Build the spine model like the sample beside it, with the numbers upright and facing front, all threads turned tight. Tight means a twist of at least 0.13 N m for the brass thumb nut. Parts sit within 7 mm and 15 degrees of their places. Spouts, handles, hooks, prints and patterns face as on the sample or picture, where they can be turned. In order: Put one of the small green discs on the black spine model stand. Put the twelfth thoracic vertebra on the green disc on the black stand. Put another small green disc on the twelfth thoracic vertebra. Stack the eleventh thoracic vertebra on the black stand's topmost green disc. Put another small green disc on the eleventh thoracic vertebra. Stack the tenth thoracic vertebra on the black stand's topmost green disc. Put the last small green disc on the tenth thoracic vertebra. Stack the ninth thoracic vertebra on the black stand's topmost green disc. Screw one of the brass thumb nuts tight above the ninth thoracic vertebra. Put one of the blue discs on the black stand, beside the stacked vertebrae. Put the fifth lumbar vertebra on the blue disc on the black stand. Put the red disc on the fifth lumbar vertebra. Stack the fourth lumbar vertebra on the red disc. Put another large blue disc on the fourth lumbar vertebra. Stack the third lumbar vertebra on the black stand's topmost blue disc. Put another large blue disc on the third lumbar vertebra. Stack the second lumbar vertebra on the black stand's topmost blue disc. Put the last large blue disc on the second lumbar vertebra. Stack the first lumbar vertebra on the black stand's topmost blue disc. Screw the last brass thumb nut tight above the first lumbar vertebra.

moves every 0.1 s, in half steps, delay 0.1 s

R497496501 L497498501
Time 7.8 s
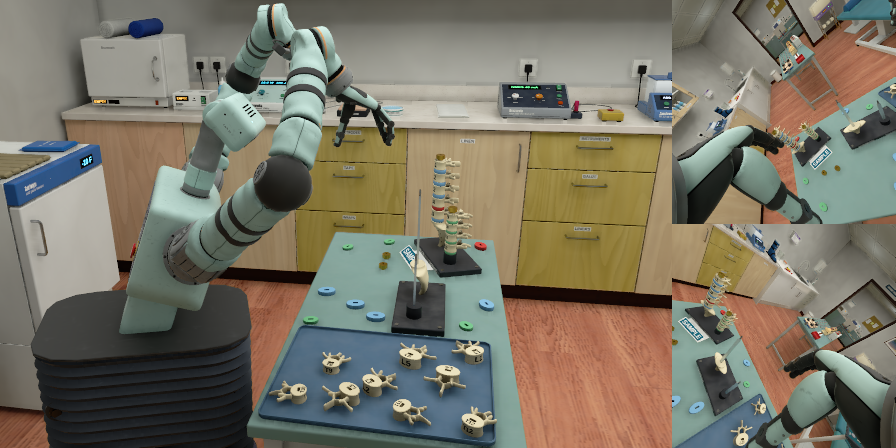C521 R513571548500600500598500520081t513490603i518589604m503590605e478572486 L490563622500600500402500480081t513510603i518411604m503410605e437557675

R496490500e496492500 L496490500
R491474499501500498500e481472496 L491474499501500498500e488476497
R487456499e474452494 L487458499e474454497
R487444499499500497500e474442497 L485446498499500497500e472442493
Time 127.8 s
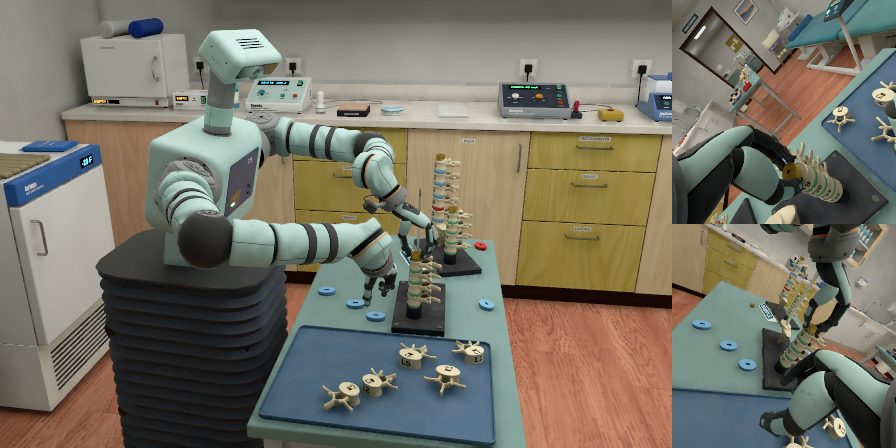C521 R520648532482597518569500573026t512513604i512565605m506537562e448592477 L543636559500600500401500514016t513474604i520446605m505445604e521597638

Lt503471487i498514495m499513495
L501496503500506500500
L500496504500534500500
L500496504500562500500
L501496503498572499500
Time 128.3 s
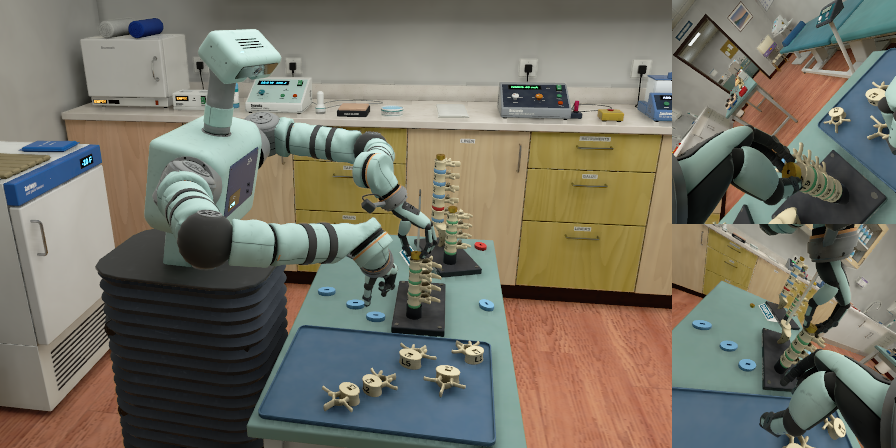C521 R520648532482597518569500573026t512513604i512565605m506537562e448592477 L543636559500600501407499538015t516474604i520446605m504447604e523601643

L499496502498570499500
L497496501500568500500t496472487i498515495m501509496
L497496498499562502500t492473487
L497494498497544501500
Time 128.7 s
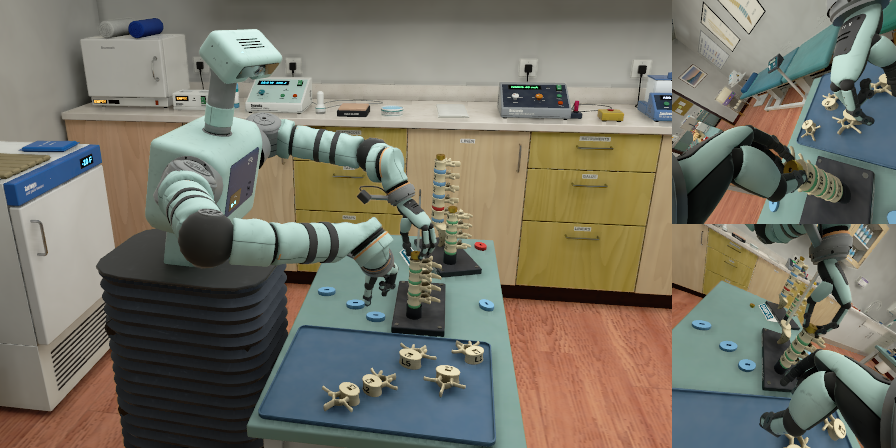C521 R520648532482597518569500573026t512513604i512565605m506537562e448592477 L543636560500600500437500578012t525472603i520445605m503451603e524606651

L495494497497528501500t486474488i497517494
L493494496500520500500
L493494496500518500500t486474488m502505497
L496496500500500500500
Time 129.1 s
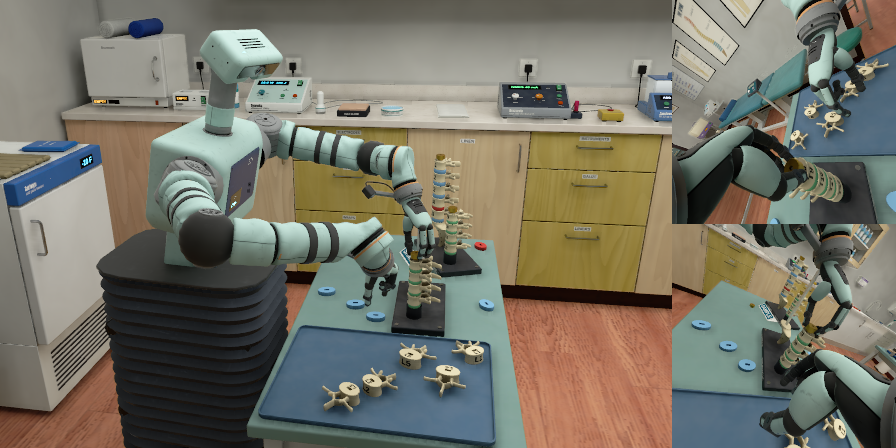C521 R520648532482597518569500573026t512513604i512565605m506537562e448591477 L544636560500600500450500586012t523472603i519444605m503451603e524607652

L496496500t485474487
hold
Lt484473486m501505497
hold
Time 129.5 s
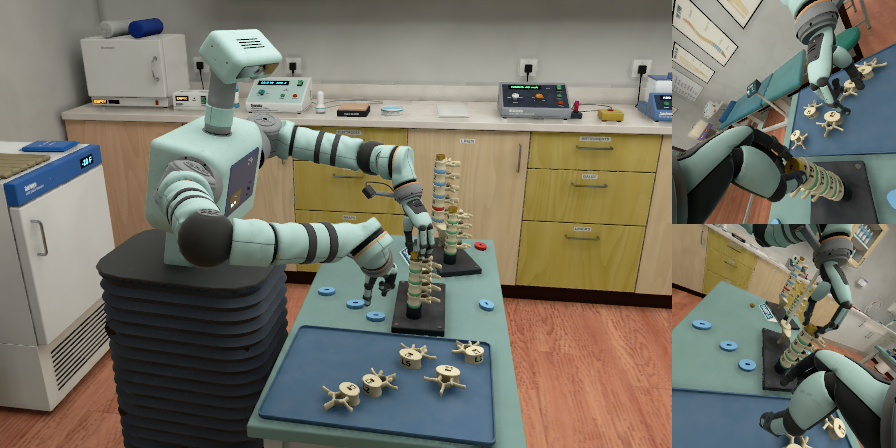C521 R520648532482597518569500573026t512513604i512565605m506537562e448592477 L544636560501600500448500585013t521473604i519444605m504451603e524607652

L497496501500500500500
Lt510477490i498519494m499509496
Lt512490497
Lm499511495
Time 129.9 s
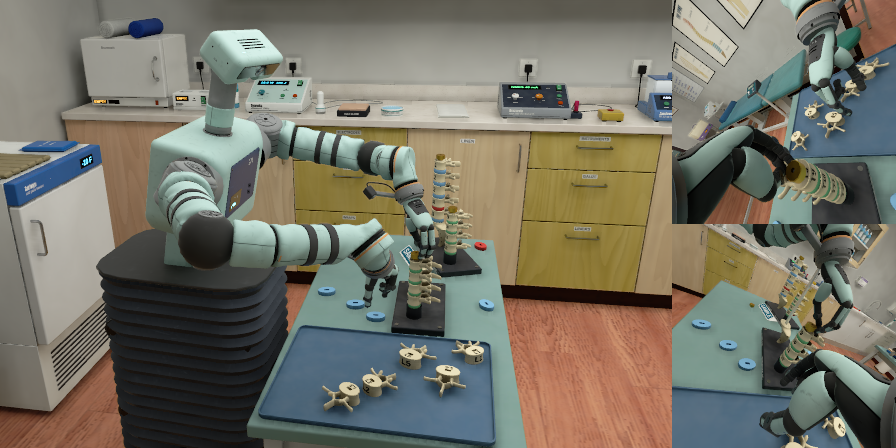C521 R520648531482597518569500573026t512513604i512565605m506537562e447591477 L544636559501600500448501585000t505454595i519449605m505450604e524607652

Lt510491496i498516494m500513494
Lt509490496
Li497518493m499514493
Lm498515493
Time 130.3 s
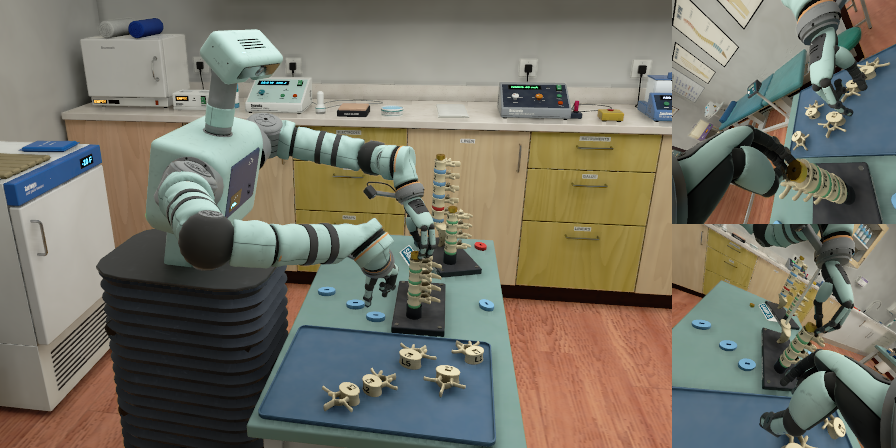C521 R520648532482597518569500573026t512513604i512565605m506537562e448591477 L545636560501600500448501585000t507453597i521448606m506449605e524607652

L492500507t508492496i496516494m498513494
Lt507506502i498507497m499504497
Lt504523506i499496499m500493500
Lt503530507i500491500m500489501
Lt503535508i500490500
Lt506537507
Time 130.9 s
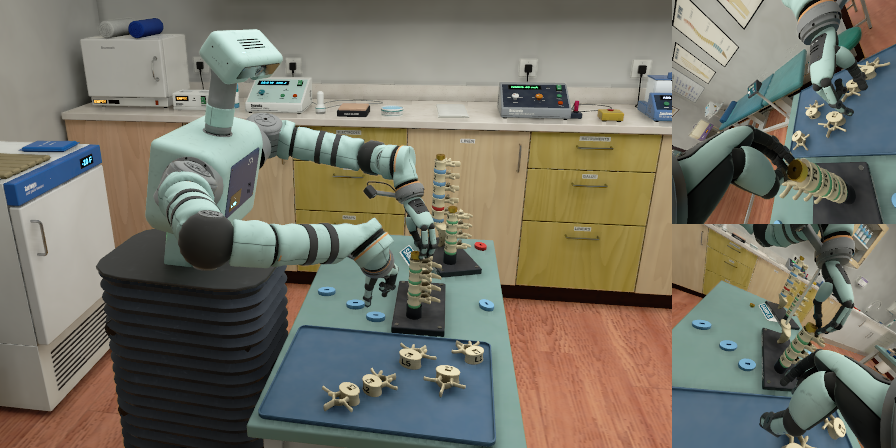C521 R520648532482597518569500573026t512513604i512565605m506537562e448591477 L545635560502600500448501585006t507461598i520442605m506442605e524607653

Lt510531504i500498500m500498499
Lt505507501
Lt501495500
Lt498490500
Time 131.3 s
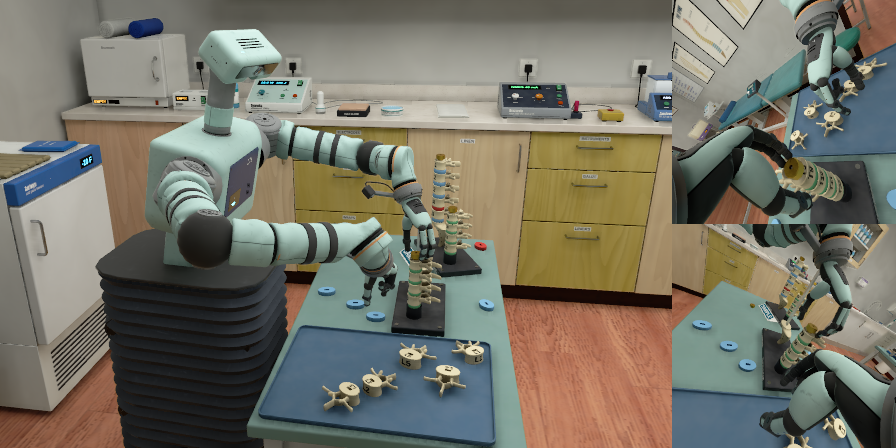C521 R520648532482597518569500573026t512513604i512565605m506537562e448592477 L544636560501600500448500585042t515492604i520438605m506438605e524607652

hold
Lt499496500
hold
R500498500500496500500t500495500i500505500 L496490502t500504500i500495500m500495500
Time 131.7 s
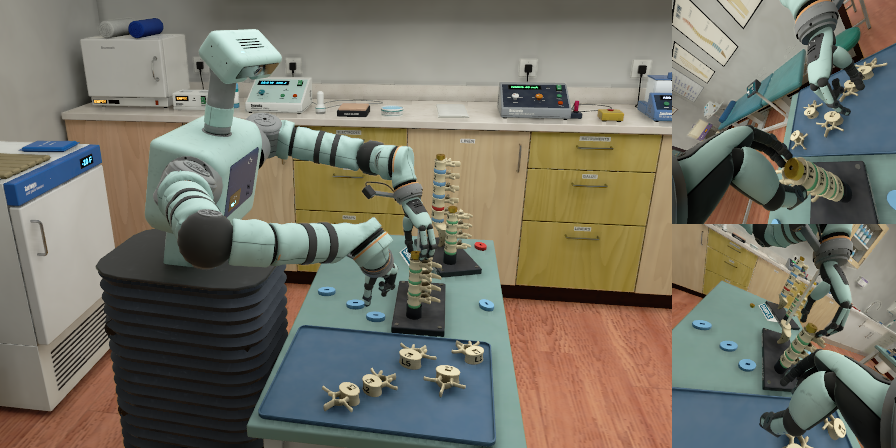C521 R520648532482597518568500573026t512513604i512565605m506537562e448592477 L544636560501600500448500585033t513484604i520438605m506438605e524607652

R505498496498484499500t500493500i500507500 L493476500499504502500
R513502489498468496500 L481474501498510503500
R520508482497450494500 L463486504496520507500
R525514477493436492500 L448508514495530513500
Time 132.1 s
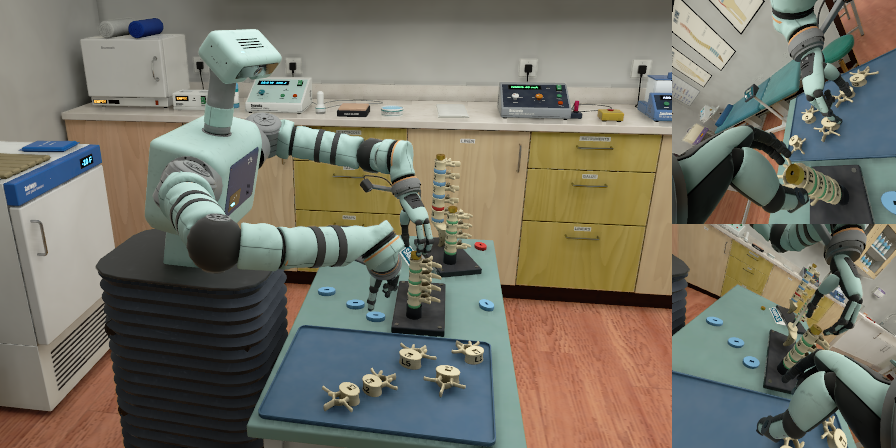C521 R523649529481597512549499587035t512507604i512572605m506537562e454596479 L539632560498600499455500589041t513488604i520434605m506434605e524606653

R528520475494428487500 L436534527493540519500
R527524477495426481500 L432552541493544524500
R526526478496426475500 L436562555494540526500
R524522479498430471500 L442570561495534529500
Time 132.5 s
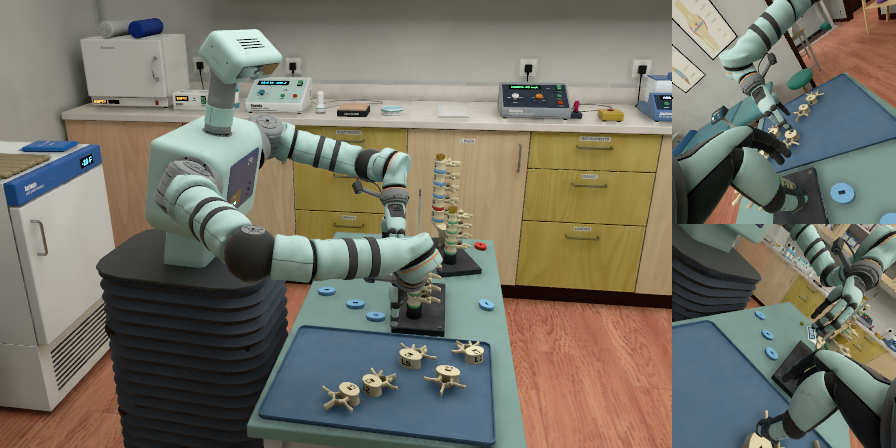C521 R530655522491600501495499600036t512506604i512572605m506537562e466603487 L525643568481598497484500599042t513488604i520434605m506433605e522618663

R522516478504434470500e537518531 L447576555497528529500
R520514477508438470500e532514528 L456578544500522523500
R515514479507450476500 L469572530500514516500
R509516484505464484500 L481558517501508510500
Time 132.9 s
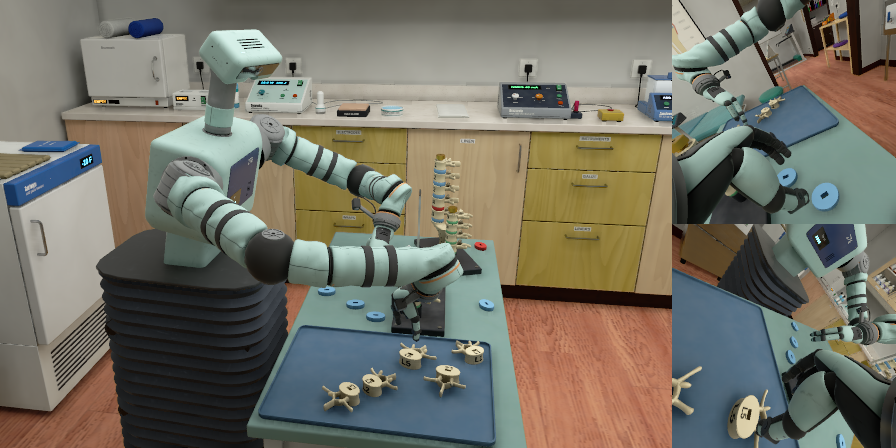C521 R535659517511599507451500587036t512506604i512572605m506537562e472607492 L515660577464593500501501600042t513488604i520434605m506433605e516631671

R504516493503480490500 L491538508
R499514497 L495520504
hold
R499498502500500500500
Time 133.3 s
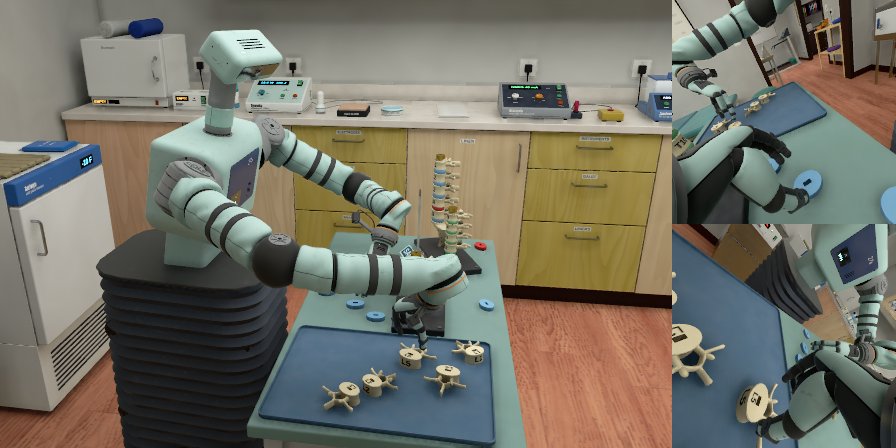C521 R536663516515598510443500582036t512506604i512572605m506537562e473609494 L514666578462593501502500600042t513488604i520434605m506433605e514634671

R499496502 L499498502
L499498502499500502500
hold
hold
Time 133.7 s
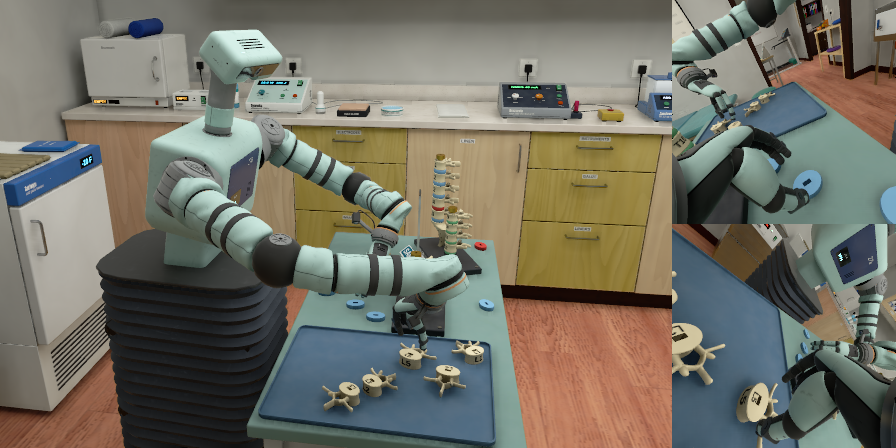C521 R536663516514598510443500582036t512506604i512572605m506537562e474609494 L514666578462592501502500600042t513488604i520434605m506433605e514635671

hold
hold
hold
L500498500
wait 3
Lt500502501i499497501m499502499
Lt500509501i498490501m499516492
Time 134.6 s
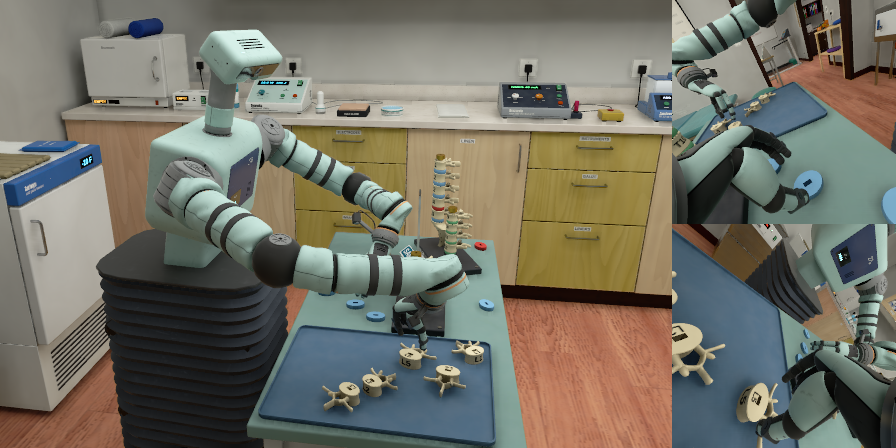C521 R536663516514598510443500582036t512506604i512572605m506537562e474609494 L514666578462592501502500600042t513488604i520433605m506434605e514635671

Lt500516500i495483500m499528475
Lt500519499i495481498m500527467
Lt500515498i495487497m501515467
Lt500509498
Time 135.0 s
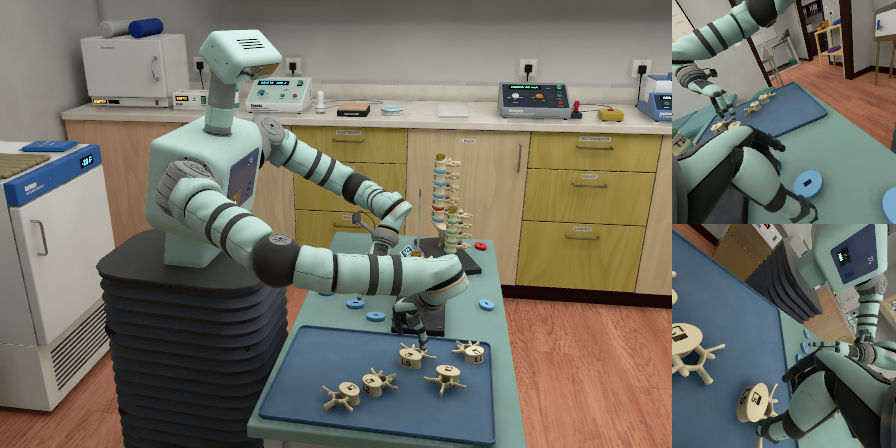C521 R536663516514598510443500582036t512506604i512572605m506537562e474609494 L514666578462592501502500600056t513507604i515413605m505463573e514635671

hold
Lm500500496
hold
hold
R497508501 L495504501t500493502i499508502
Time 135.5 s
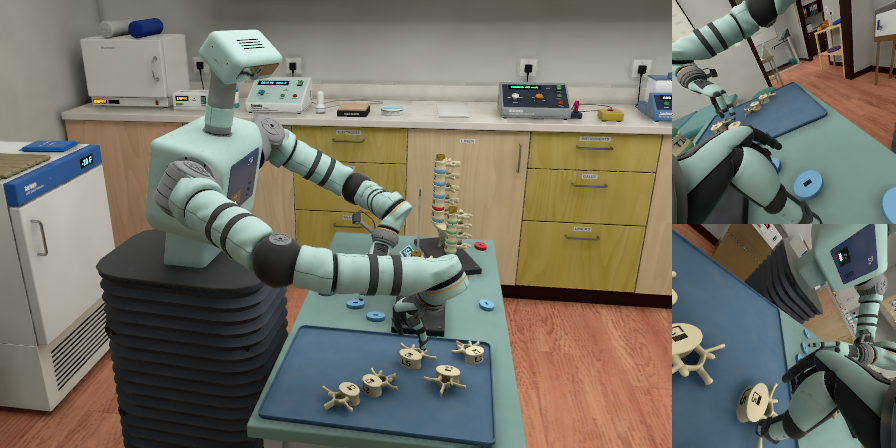C521 R536663516514598510443500582036t512506604i512572605m506537562e474609494 L514666578462592501502500600061t513510603i513411604m505463562e514635671

R497520501 L489512503t500487502i499515502
R497530501 L486520504t500484501i500517501
R497536501 L485528505501500498500i500513500
R498530503 L489528503t500492499i500505500
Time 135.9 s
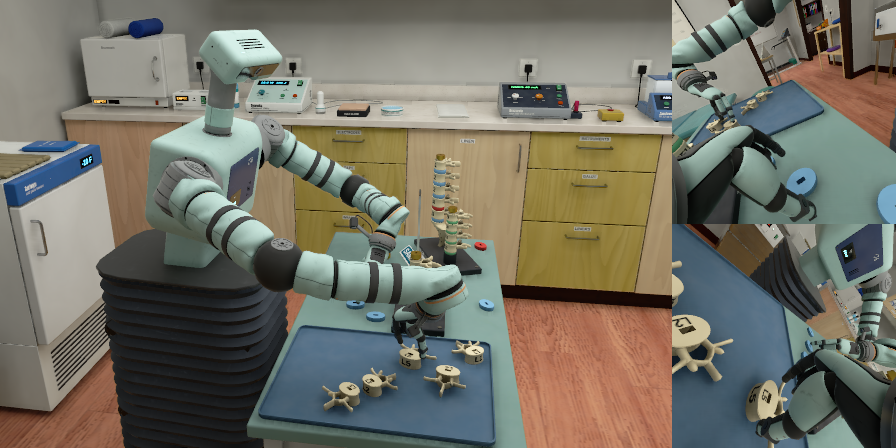C521 R536670516514598510443500582036t512506604i512572605m506537562e474613496 L512671579462593501502500600037t513496605i513428605m505463562e512638672

R498516503498502499500 L493524500i500505500
R496506502 L496518502t500498500i500502500e486518496
L498510503t500494500i500506500m500500499
L499504502t500498500i500501500m500500501
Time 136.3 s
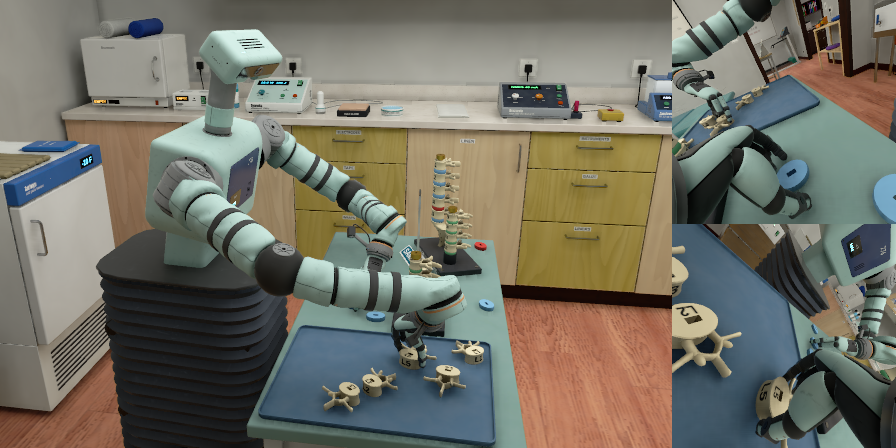C521 R536673516515598510444500583036t512506604i512572605m506537562e474614496 L511676579462593501502500600031t513491604i513432605m505463562e510641671

Lt500496500i500504500m500500501
R499496502 Lt500490499i501510499m500500498
Lt501484498i502516497
Lt501484498i502516497
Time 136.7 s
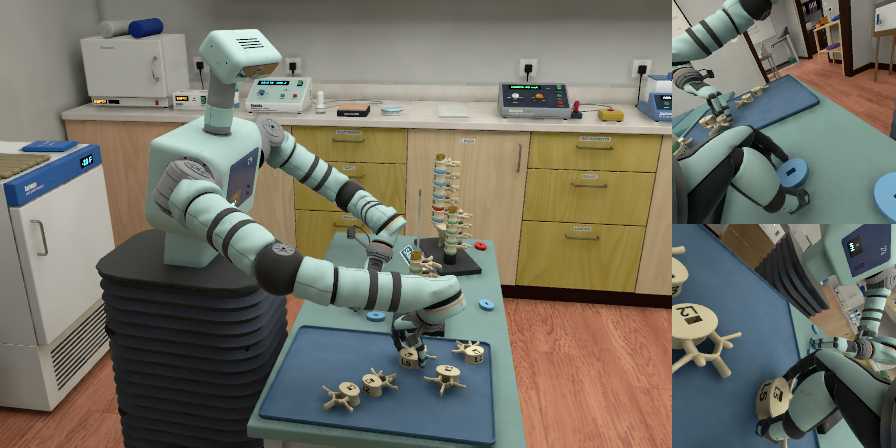C521 R536673516515598510444500583036t512506604i512572605m506537562e474614496 L511676579462593501502500600019t514484604i513441605m505463561e509641671

Lt500485497i501514497m500500497
L497498501499500502500t500485497
Lt500483496i501514496m500500497
Lt501482496i502515496m500500497
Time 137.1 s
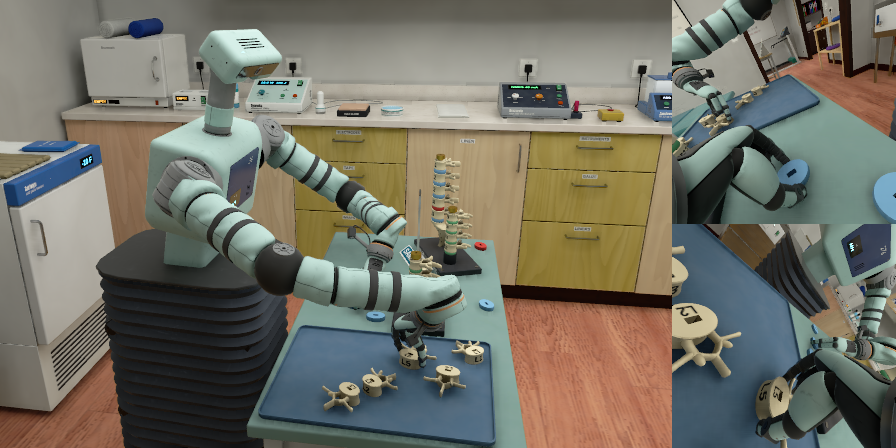C521 R536673516515598510444500583036t512506604i512572605m506537562e474614496 L511676579461592501502500600017t514483604i513443605m505463558e509641671

Li502516496
Lm500500497
hold
L499496502
L499480502498496499500m500499498
L503454502499492497500t500485497i502513496
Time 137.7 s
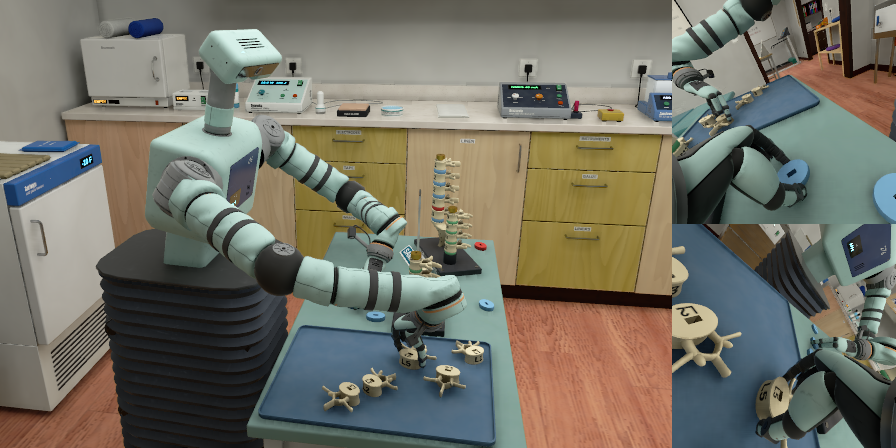C521 R536673516515598510444500583036t512506604i512572605m506537562e474614496 L511676579461592501502500600017t514482604i513443605m505463554e510640672

L513420501501482498500t499491499i501508498
L522396499500468500500t499493499i501506498
L529386498500458500500t500491498i501508498
L532384497500452500500t501489498i501510498
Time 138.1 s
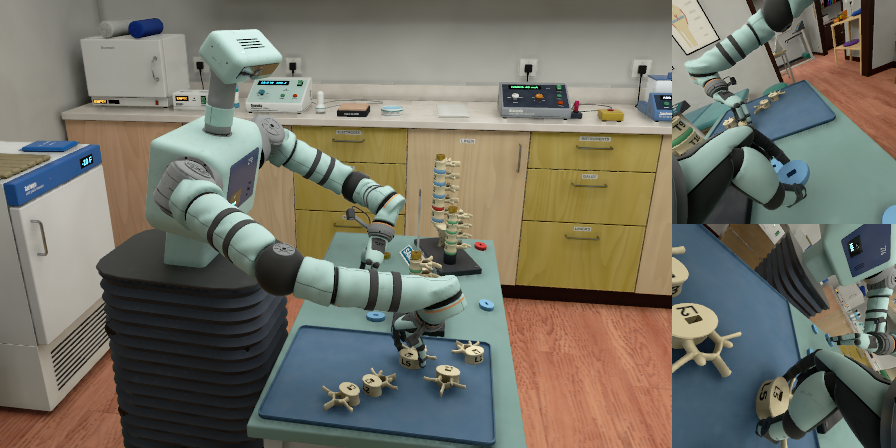C521 R536673516515598510444500583036t512506604i512572605m506537562e474614496 L515657578463593494483500599018t512483604i513442605m505462553e516629675

L534386497499448502500t501487497i501513497e526434506
L536390498499444502500t501486497i502515496e525432501
L536394498500440500500t502484496i503516495e524424498
L538396499500438500500t502483496i503516495
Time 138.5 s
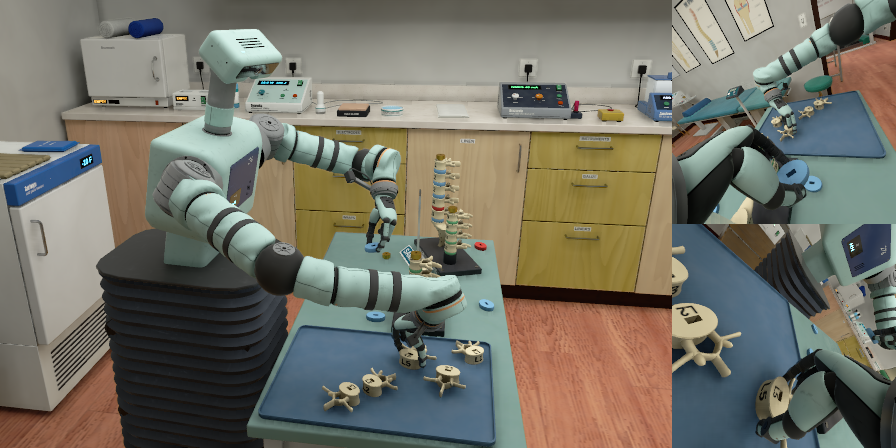C521 R536673516515598510444500583036t512506604i512572605m506537562e474614496 L524633577469593480445500583017t513482604i512442605m505462553e522612676

L544400505500436500500
L549406512500436500500t501483496
L555414525498440499500i502516495
L560426537498446499500
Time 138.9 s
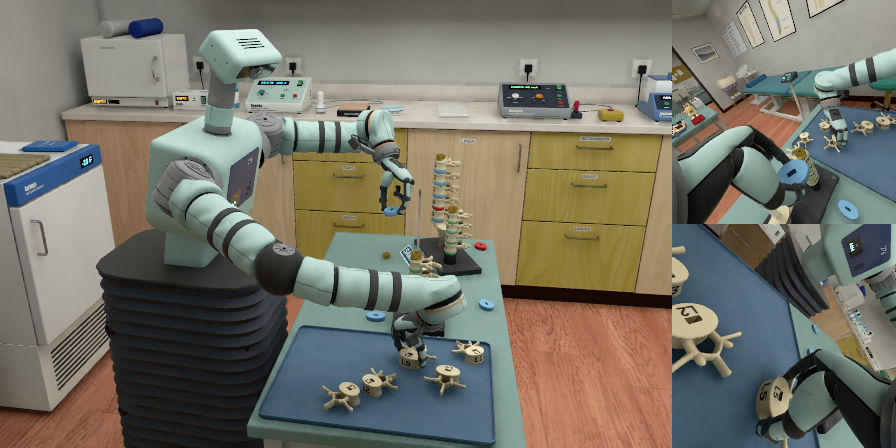C521 R536673516515598510444500583036t512506604i512572605m506537562e474614496 L535612578482593467412500548017t513482604i513443605m505462553e525592675

L554448543500456500500t501484496i502514496
L546470541500468500500t501483496i502516495
L530494529500480500500t501485497i501514496
L513510514t501491498i501508498
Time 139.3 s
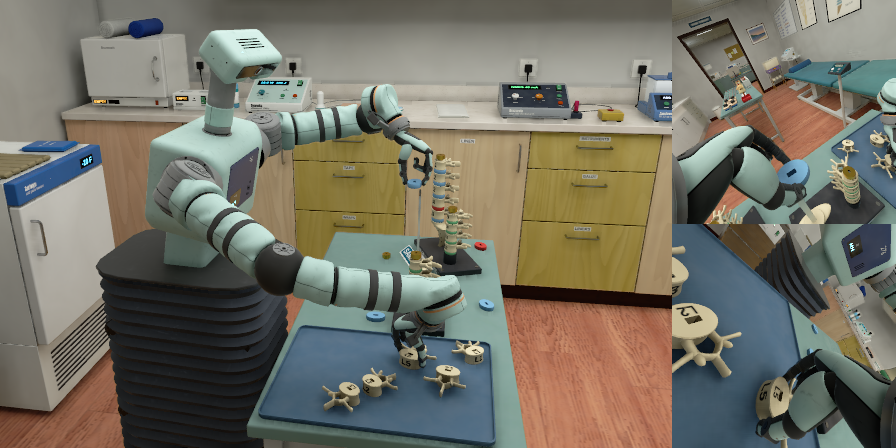C521 R536673516515598510444500583036t512506604i512572605m506537562e474614496 L547602586493593463402500520017t513482604i513443605m505462553e524585679

L503510506500498500500t501493499i501507499
L499502502
hold
hold
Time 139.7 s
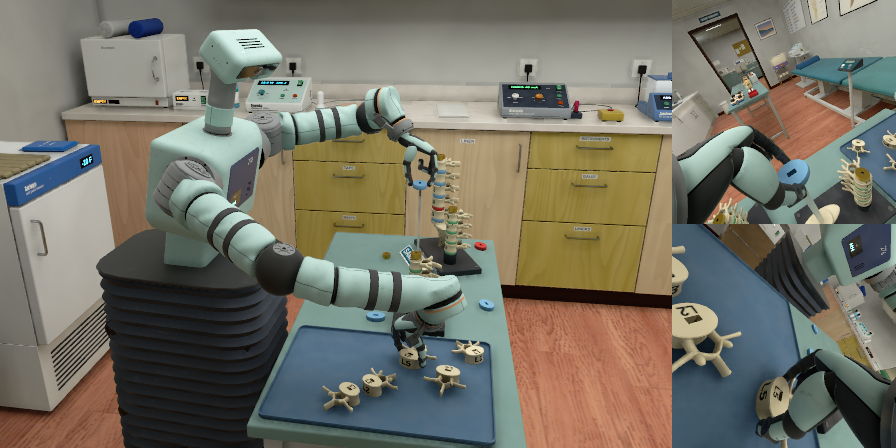C521 R536673516515598510444500583036t512506604i512572605m506537562e474614496 L548604587493593463402500518018t513483604i513442605m505462553e524585679

hold
L499500502498502499500
L501504503497506498500i500506498m500500501
L499506502t500493499
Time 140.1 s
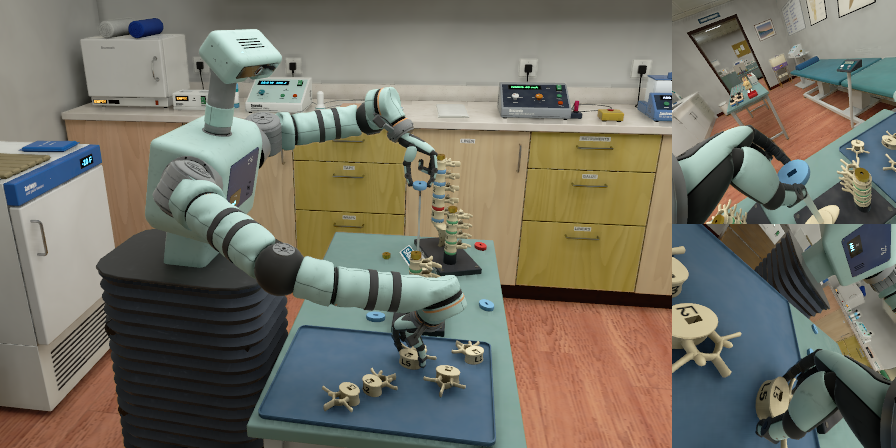C521 R536673516515598510444500583036t512506604i512572605m506537562e474614496 L548605587493592462402501520018t513483604i513442605m505462553e523587680

L499506502
L497508501i501507499
L497508501499500502500t501492499
L497508501
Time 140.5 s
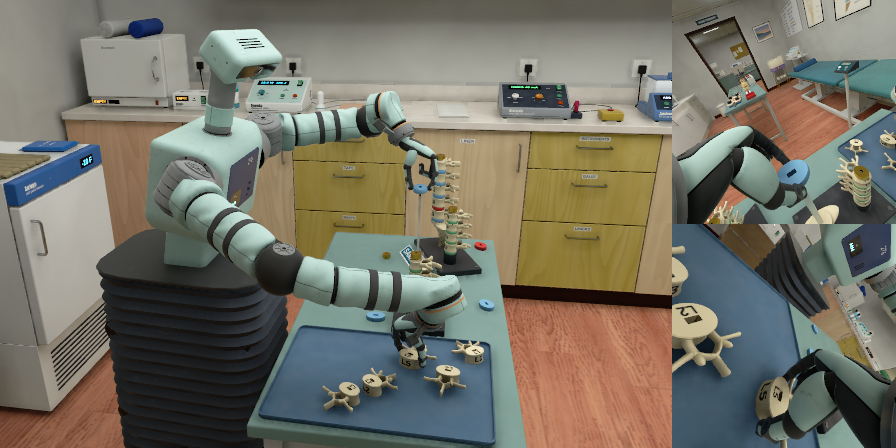C521 R536673516515598510444500583036t512506604i512572605m506537562e474614496 L548607587492592462402500520018t513483605i513442605m505462554e524589681

L498508503500500500500
L498508503t500493499m500500499
L497508501
L497508501t500494499
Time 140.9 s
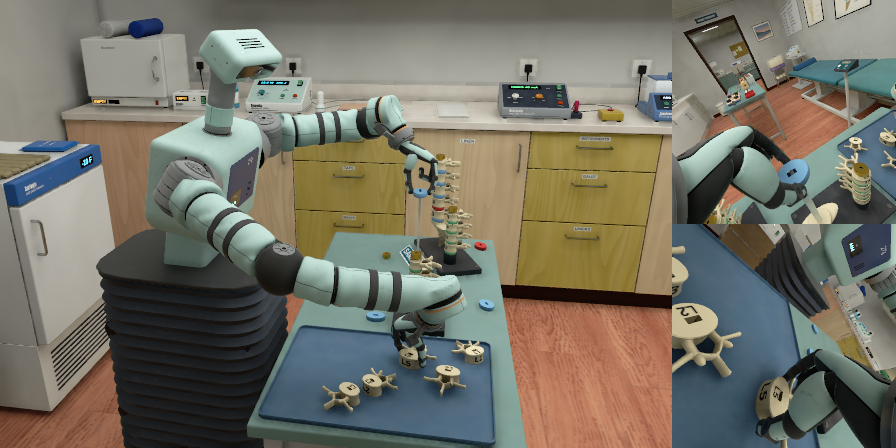C521 R536673516515598510444500583036t512506604i512572605m506537562e474614496 L548610587492592462402500520018t513482605i513442605m505462553e524590681

L499508502m500500501
Li500507498
hold
hold
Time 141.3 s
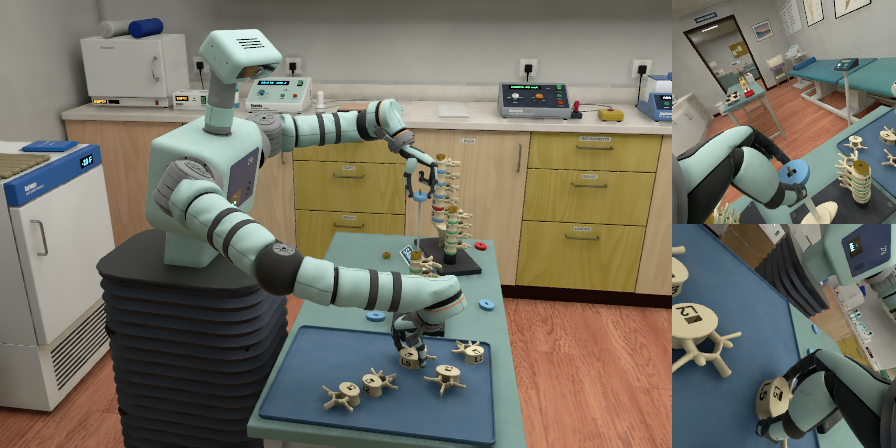C521 R536673516515598510444500583036t512506604i512572605m506537562e474614496 L548611587492592462402500520018t513483605i512442605m505462554e524591681

L496510502e501520498
L496528502t500492499
L499554502i502507499
L497576501m500500499
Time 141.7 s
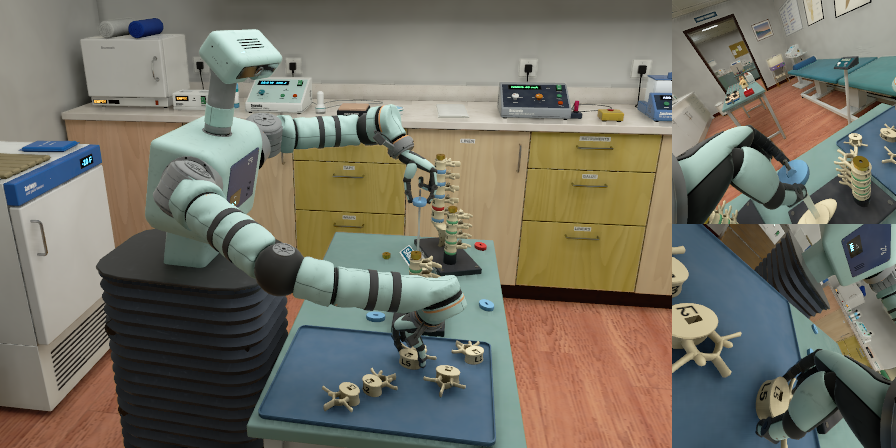C521 R536673516515598510444500583036t512506604i512572605m506537562e474614496 L548621587492592462402500520018t513482605i513442605m505462554e523597682

L497588501
L499592502
L497588501
L497578501
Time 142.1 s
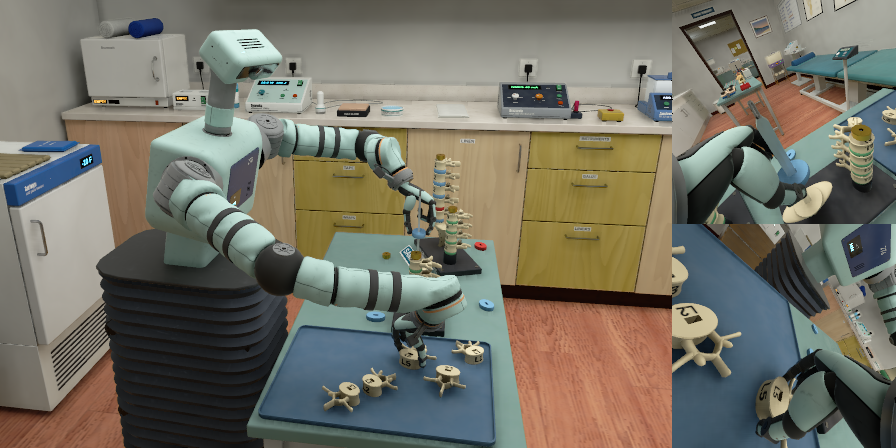C521 R536672516515598510444500583036t512506604i512572605m506537562e474614496 L548639587492592462402500520018t513482605i513442605m505462553e521610683

L499564502
L499550502t500494498i500507498
L497532501t501494499m500500501
L497518501
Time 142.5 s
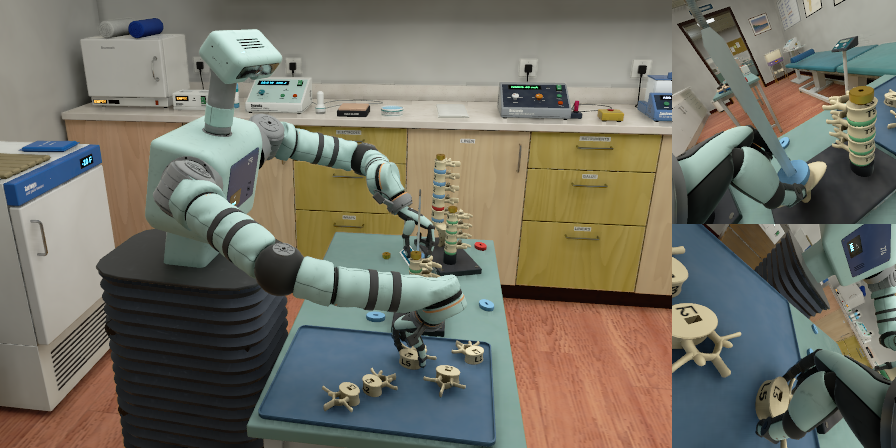C521 R536672516515598510444500583036t512506604i512572605m506537562e474614496 L548651587492592462402500520018t513483604i513442605m505462553e519617683

L499506502t501492499
hold
Lm500500499
Li501507499
Rt501504500i501497500 Lt500494499i501505499
R497496501499500502500t501506500i501495500 Lt500498500i500502500m500500501
